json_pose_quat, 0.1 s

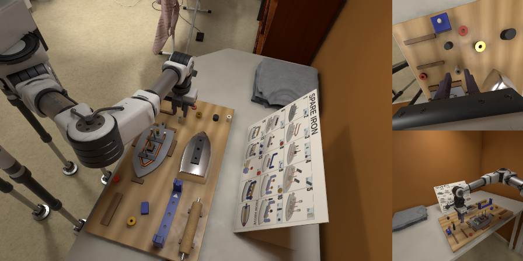R 620 188 74, 0 0 -100, 100 0 0, 30. Base. Camera 786 -374 752, -10 59 -80, 96 27 7
{"arm": {"position": [0.620, 0.188, 0.074], "rotation": [0.001, 0.707, 0.707, 0.001], "gripper": 0.030}, "base": [0.000, 0.000, 0.000]}

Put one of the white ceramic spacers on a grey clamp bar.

{"arm": {"position": [0.620, 0.187, 0.055]}}
